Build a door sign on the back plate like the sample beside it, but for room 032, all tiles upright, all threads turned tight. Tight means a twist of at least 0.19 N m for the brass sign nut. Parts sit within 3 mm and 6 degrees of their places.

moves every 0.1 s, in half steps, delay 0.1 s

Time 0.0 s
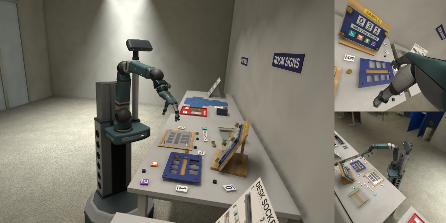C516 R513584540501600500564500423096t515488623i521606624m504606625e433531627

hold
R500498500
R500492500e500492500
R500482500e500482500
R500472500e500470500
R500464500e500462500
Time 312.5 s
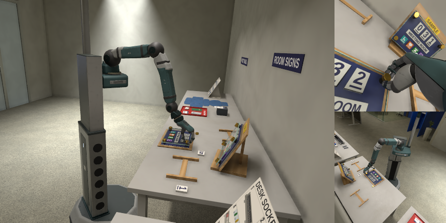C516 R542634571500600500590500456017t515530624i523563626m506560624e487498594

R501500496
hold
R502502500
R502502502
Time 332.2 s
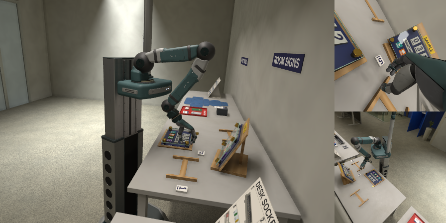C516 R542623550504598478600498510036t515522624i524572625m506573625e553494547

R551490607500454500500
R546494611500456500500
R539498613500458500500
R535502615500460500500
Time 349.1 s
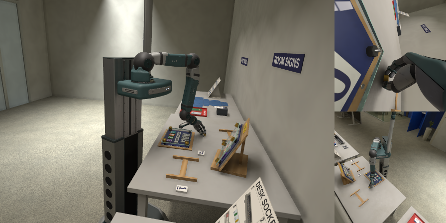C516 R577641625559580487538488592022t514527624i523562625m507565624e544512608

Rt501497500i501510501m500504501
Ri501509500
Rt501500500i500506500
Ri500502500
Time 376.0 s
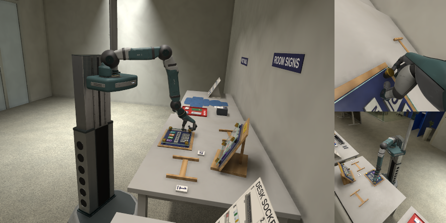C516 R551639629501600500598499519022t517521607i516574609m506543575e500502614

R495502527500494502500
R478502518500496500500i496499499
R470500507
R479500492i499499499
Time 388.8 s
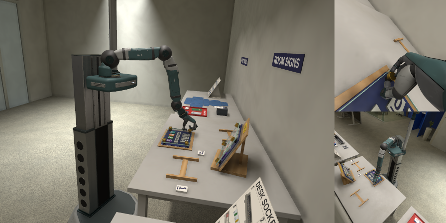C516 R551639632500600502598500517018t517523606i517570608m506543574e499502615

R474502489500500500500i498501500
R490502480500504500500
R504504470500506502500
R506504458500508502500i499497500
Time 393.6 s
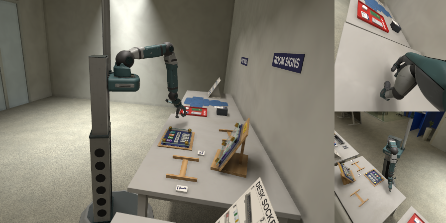C516 R542634686499600502582500557021t517522607i517573608m506543574e505496654

R544498386498524498500
R536500385498524498500
R533500382498524500500
R527500383498524500500
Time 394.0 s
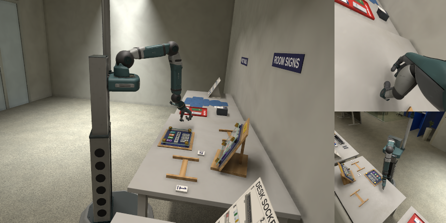C516 R549634663499600501591500542021t517522607i517573608m506543574e513495641

R521498382498526500500
R513500380498526500500
R510500382498526500500
R504500395498522500500
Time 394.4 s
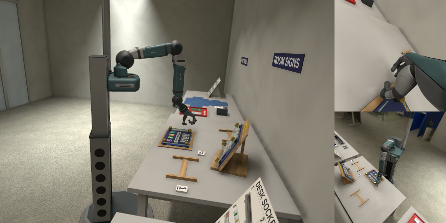C516 R552634640500600501597500525021t517522607i517573608m506543574e518494626

R500500416498518500500
R499500451
R500500480
hold
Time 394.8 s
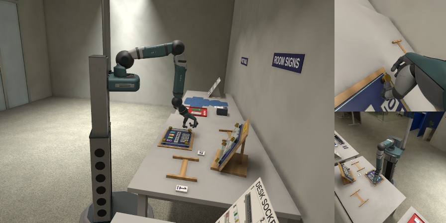C516 R552634629500600500598500517021t517522607i517573608m506543574e520493619

hold
R488504510500498500500
R475510522500494500500
R471522523500494500500
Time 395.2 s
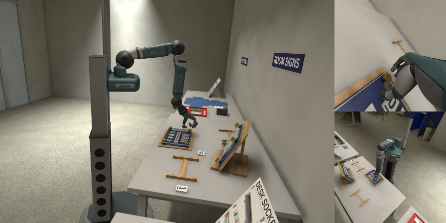C516 R550635630500600500598500519021t517522607i517573608m506543574e519494621

R477528514500496500500
R488522498500500500500
R499510485500504500500
R506502479500506500500
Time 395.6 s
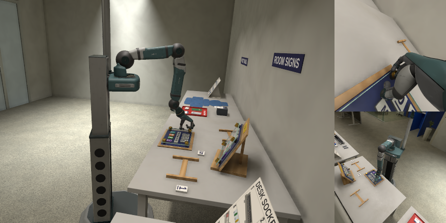C516 R547639631500600500598500520021t517522607i518573607m506543574e520498622

R509500475500506500500i499500500
R506500477
Ri496501501
R504500480502506500500i495501501
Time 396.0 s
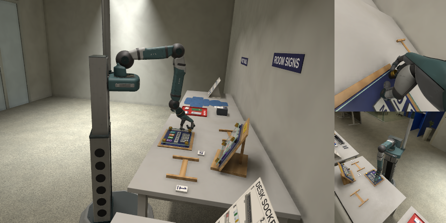C516 R548639630500600499598500520021t517522607i520572607m506543574e520498621

R504500478
R506500479i494501501
R509500475504508501500
R512500472504510501500i493502501
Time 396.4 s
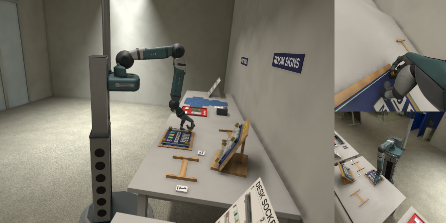C516 R548639630500600499598500520020t517522607i520571607m506543574e520498621

R514500470
R514500468504510501500i492503502
R502500490502500500500i492503502 B500500500
Ri492504502
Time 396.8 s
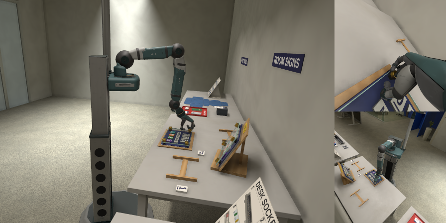C516 R548639631501600498598500521020t517522607i517570607m506543574e521499621

Ri494504502
Ri494503501
hold
R501500486i494504501
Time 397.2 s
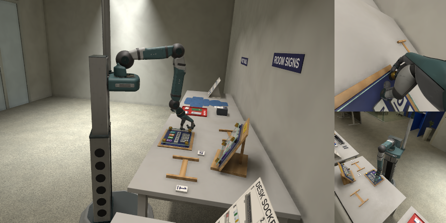C516 R548639631501600498598500522020t517522607i517571608m506543574e520498621

R500500492504506501500
R499500496506508501500
R501500494
R504502489502506502500
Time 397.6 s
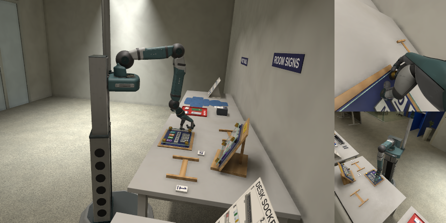C516 R548639631500600501598499519021t517522607i516572608m506543574e520499622

R505502483i494502500
R507500475502508500500
R509500465502510500500
R512500458502510500500
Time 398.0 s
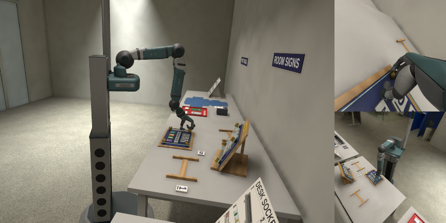C516 R548639631500600500598500518020t517522607i517571607m506543574e520499621

R514500448502512500500
R500500490502500500500t500501500 B500500500
Ri492505501
hold
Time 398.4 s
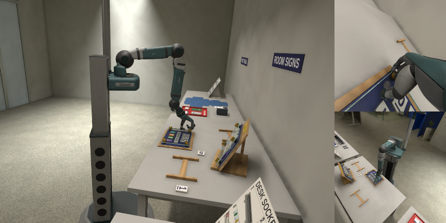C516 R548639632500600499598500520022t517522606i516575609m506543574e520499621

Ri498498499
Ri498498499
R501490486t500498500
R500472490502504500500
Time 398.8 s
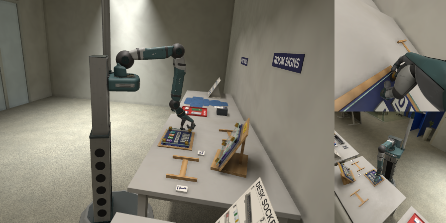C516 R548639632500600499598500520021t517522606i516575608m506543574e520498622

R478462498502500500500i499498499
R435476512502496500500
R401486516500492498500i500495497
R384494508500490498500i500497499
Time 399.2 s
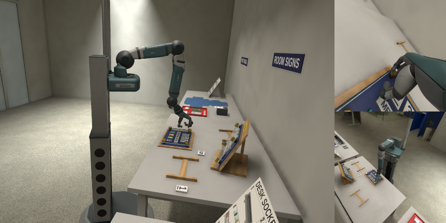C516 R538634633500600500597500523022t517521606i516573607m506543574e519494624

R391500504500490500500t500501500i500499500
R408502501500492502500t500501500
R433502501
R465500499
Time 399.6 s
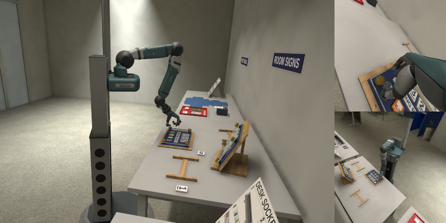C516 R519634633500600500596500528021t517522606i517572607m506543574e518497629

hold
R502500500500500500500
hold
R494502509500496500500
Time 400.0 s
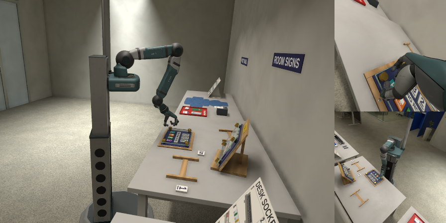C516 R517634633500600501596500529021t517522606i517572607m506543574e518498629

R479506524500490500500
R470516531500486500500
R469528525500488500500
R478530510
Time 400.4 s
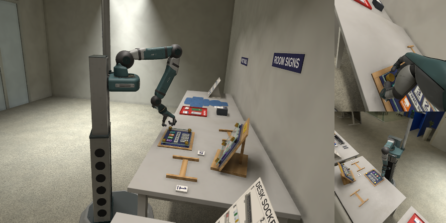C516 R513637638500600500593500536021t517522606i517572607m506543574e517502635

R491518494500500500500
R502506488500504500500
R509502487500504500500
R508500489500504500500
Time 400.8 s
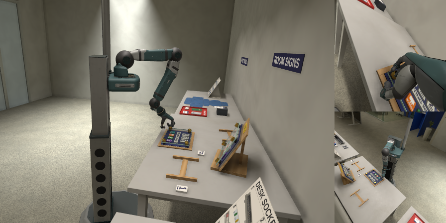C516 R512639637500600500594500535021t517522606i518571607m506543574e518505635

R506500491i499501501
Ri498502501
hold
hold
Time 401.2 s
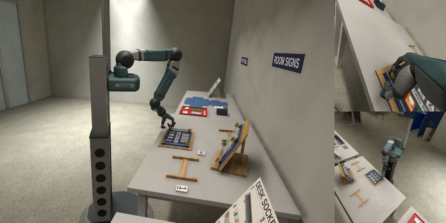C516 R512639637500600500594500535021t517522606i518572607m506543574e518505634

Ri497502501
R504500491502504500500
R504500489502506500500
R505500487i497501501
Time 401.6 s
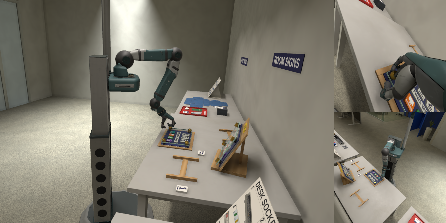C516 R513639637500600500594500534021t517522606i518573607m506543574e518505634

R503500486i496501501
hold
R503502486502506502500
Ri496499500
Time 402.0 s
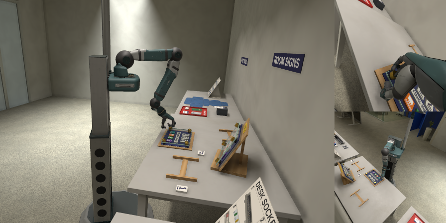C516 R513639636500600500594500534022t517522606i518574608m506543574e518505634

R500502488
R500502488502504500500
Ri496498501
hold
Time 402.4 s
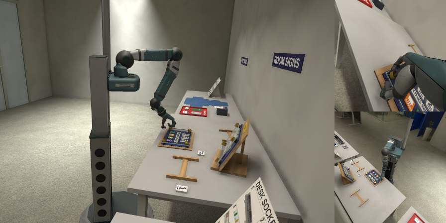C516 R513639636501600500594499534022t517521606i517574608m506543574e518505634

hold
R501502484502506502500i496498500
R501502482
R500502480i496497500
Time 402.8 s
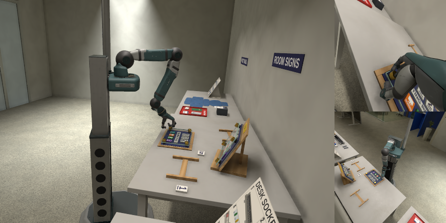C516 R513639636501600500594499533022t517521606i517573608m506543574e518505633

hold
R500502480502506502500
hold
hold
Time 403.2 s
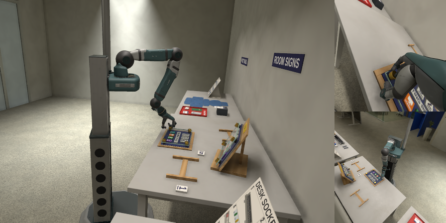C516 R514639636501600500594500533022t517521606i516574608m506543574e518504633

R497502485i497496500
R500502498i497495499
R510502510500500500500i498494499
R513504519500496500500
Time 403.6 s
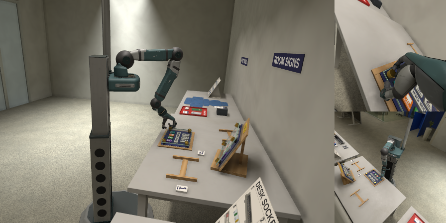C516 R515639635500600501595500532021t517521606i516572608m506543574e518504632

R504502523500492500500i497496499
R488500518500492500500
R474500509500494500500i497501499
R472500497i499502500
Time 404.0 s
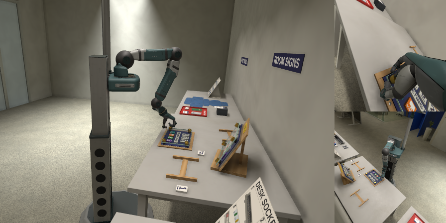C516 R513639639500600500593500536020t517522606i517570608m506543574e517504636

R486500487500502500500i500503500
R503500484500506500500
R509500485500506500500
R509500487500506500500
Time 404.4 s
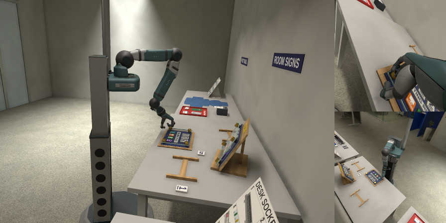C516 R512639637500600500594500534020t517522606i518571607m506543574e518505635

hold
R506500489i497502501
hold
Ri496503501
R506500489i496503501
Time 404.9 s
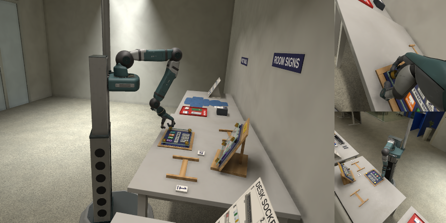C516 R512639636501600500594500534020t517522606i519571607m506543574e518505634

R509500487502506500500i495503501
R513500486
R515500487i494504501
R515500485
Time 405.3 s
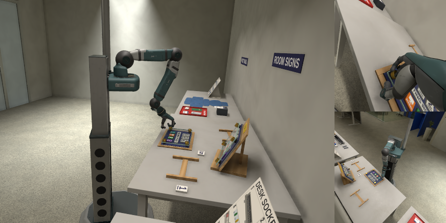C516 R513640637501600499594500534020t517522606i519570607m506543574e518505634

R513498484504508501500i493506502
R513498484
Ri492508502
hold
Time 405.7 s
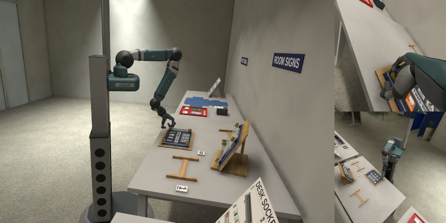C516 R513640637501600499594500534019t517522606i519569606m506543574e518505633

Ri492509503
R516498481i491510503
R520498481504510501500i491511503
R522498482i490511502
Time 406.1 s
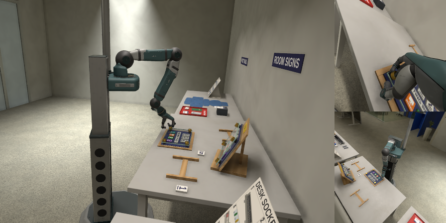C516 R513640637500600499594500534019t517522606i518568607m506543574e518505633

R522498480i490513502
Ri490513502
R507502485i491507501
R500504502i492502500
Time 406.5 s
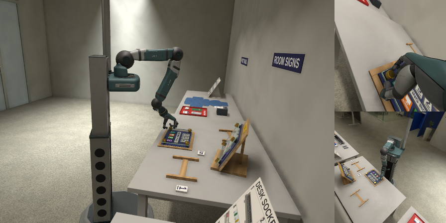C516 R516639633501600501595499530025t517522606i515580609m506543574e519504631

R496504509i493499500
R500504502500500502500i494496500
Ri495495500
Ri495493499
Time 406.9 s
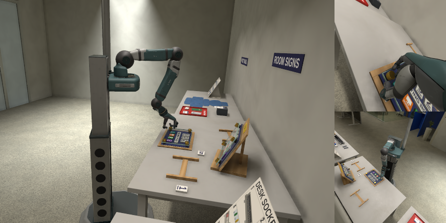C516 R516639635501600501595499531025t517521606i515580609m506543574e519504632

R498504500i496493499
R502504498i496493499
R506504501i496494499
R499502516500494502500
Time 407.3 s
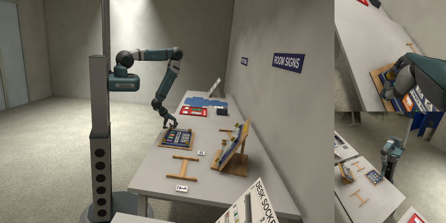C516 R517639635501600501595499530021t517522606i516573608m506543574e519504632

R486502528500488502500
R473502521500490500500
R468500506500494500500
R479500492500500500500i499500499
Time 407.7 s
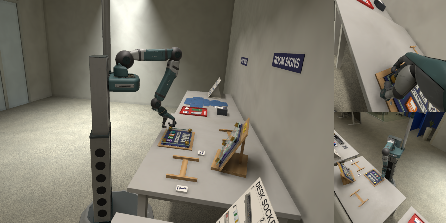C516 R512639639500600501593500536021t517522606i516571609m506543574e517505636

R497500485500504500500i500501499
R505502483500506502500
R509500485500506500500
R506500489
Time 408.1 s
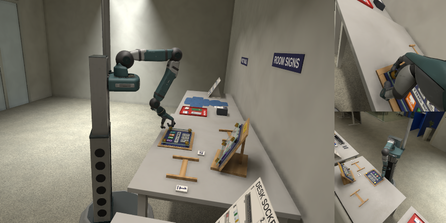C516 R512639637500600500594500534021t517522606i518571607m506543574e518505634

hold
hold
R504500491i497502500
R504500489i496502500
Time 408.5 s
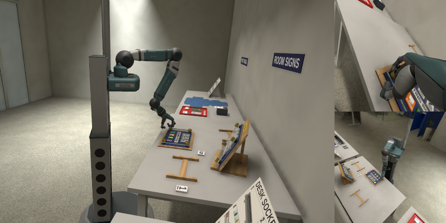C516 R512640637500600500594500534020t517522606i519571607m506543574e518505634

R507500487502506500500i496502501
R507498485i495502501
R507498483
hold
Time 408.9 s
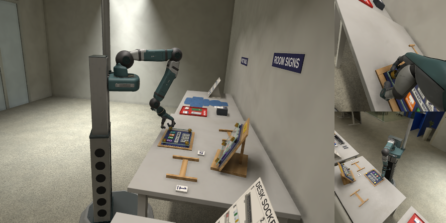C516 R512640636501600499594500534021t517522606i519571607m506543574e518505634

Ri494503501
R507500483504508503500
Ri493503501
hold
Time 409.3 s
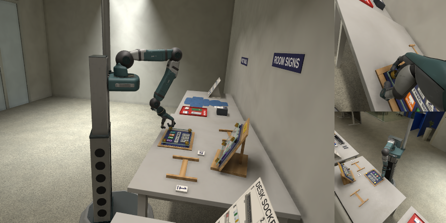C516 R512640637500600499594500534021t517522606i519572607m506543574e518505634

Ri493503502
Ri493503502
R512500480504508501500i493503502
R514500480i492504502
R516500479504510501500
R516500479i491506502
